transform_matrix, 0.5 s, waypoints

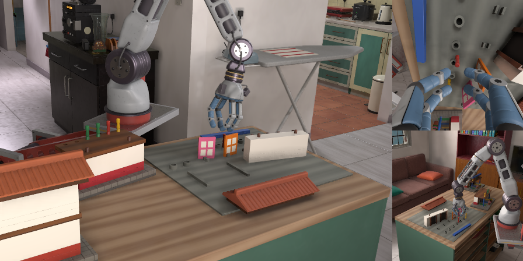R 667 -27 88, -9 -24 -97, 94 -35 0, 23, tips 19 -19 147, 18 20 147, -18 19 146, -18 -20 146. Base. Camera 1217 -1428 603, -39 86 -34, 90 43 5
matrix: 0.333 0.938 -0.091 0.667 0.906 -0.345 -0.243 -0.027 -0.259 -0.001 -0.966 0.088; gripper: 0.023; thumb: 0.019 -0.019 0.147; index: 0.018 0.020 0.147; middle: -0.018 0.019 0.146; ring: -0.018 -0.020 0.146
base: 0.000 0.000 0.000

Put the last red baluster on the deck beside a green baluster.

matrix: 0.333 0.939 -0.090 0.667 0.907 -0.345 -0.242 -0.027 -0.258 -0.001 -0.966 0.059; thumb: 0.019 -0.019 0.146; ring: -0.018 -0.019 0.146
